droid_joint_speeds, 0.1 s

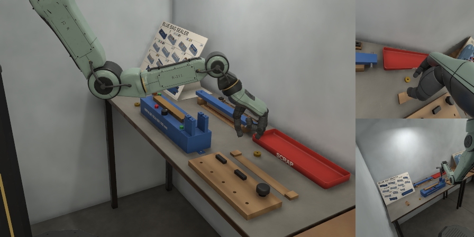R joints 35 22 84 -7 -71 11, 607 -370 83, -1 1 -100, 70 -72 -2, 22, tips 20 28 148, 20 85 150, 8 52 90, -13 48 79. Torso joints 686. Base. Camera -225 -1154 671, 51 74 -43, 83 -56 2

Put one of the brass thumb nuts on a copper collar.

[0.07, 0.24, -0.66, -0.10, 0.39, 0.16, 0.81, 0.000, 0.000, 0.000, 0.000, 0.000, 0.000, 0.000, 0.000, 0.000, 0.000, 0.000, 0.000, 0.000, 0.000, 0.000, 0.00]
